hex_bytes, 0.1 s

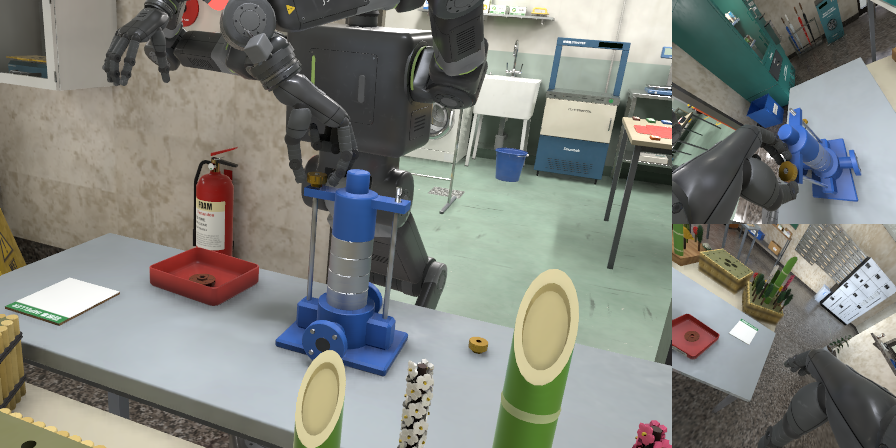R -378 132 1250, 0 100 0, -50 0 -87, 96, tips 15 -12 123, 21 106 124, 4 106 125, -13 107 122, -28 104 102. L -11 202 829, 0 100 0, -100 0 -9, 31, tips 15 -24 125, 24 -69 125, 6 -70 125, -10 -40 66, -22 -39 59. Base. Camera 455, 2 31 95, 100 -7 0

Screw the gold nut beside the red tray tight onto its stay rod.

800800800800800800000800800800800800800800800800800800800800800800800800800800800800CA5800800800800800800800800800800800800800800800800800800
